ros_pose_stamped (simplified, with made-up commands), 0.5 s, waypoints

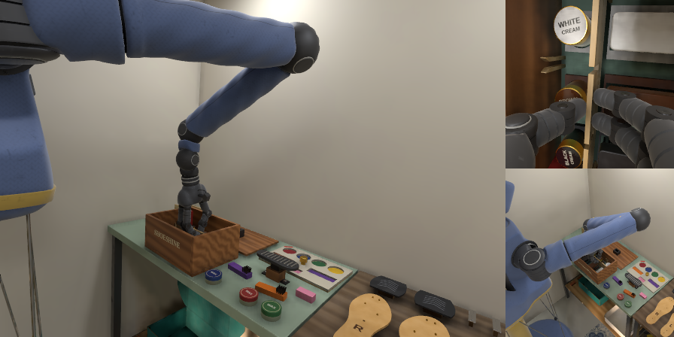R 614 -107 79, 21 -2 -98, -97 10 -21, 5, tips 0 -14 177, 15 13 178, -15 13 178. Base. Camera -38 -796 421, 81 57 -11, 58 -81 7
pose: {position: {x: 0.6144, y: -0.1071, z: 0.0785}, orientation: {x: -0.668, y: 0.737, z: -0.078, w: 0.070}}
gripper: {position: 0.0049}
thumb: {thumb_x: 0.0000, thumb_y: -0.0143, thumb_z: 0.1766}
index: {index_x: 0.0152, index_y: 0.0131, index_z: 0.1778}
middle: {middle_x: -0.0152, middle_y: 0.0131, middle_z: 0.1778}
base: {forward: 0.0000, left: 0.0000, turn_left: 0.000}

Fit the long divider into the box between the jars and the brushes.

pose: {position: {x: 0.6153, y: -0.1072, z: 0.0903}, orientation: {x: -0.668, y: 0.737, z: -0.078, w: 0.071}}
gripper: {position: 0.0169}
thumb: {thumb_x: 0.0000, thumb_y: -0.0208, thumb_z: 0.1764}
index: {index_x: 0.0152, index_y: 0.0188, index_z: 0.1777}
middle: {middle_x: -0.0152, middle_y: 0.0188, middle_z: 0.1778}
